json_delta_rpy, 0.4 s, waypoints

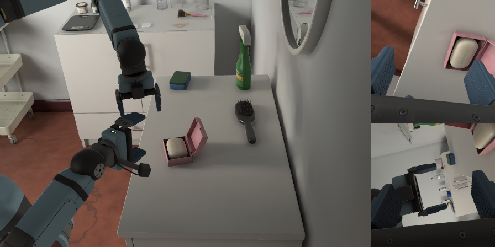R 577 64 158, 50 86 -14, -7 -12 -99, 94. L 560 210 148, 2 1 -100, 97 25 2, 94. Camera 782 -760 764, -8 82 -57, 100 6 -5

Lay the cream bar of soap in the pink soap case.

{"done": true}
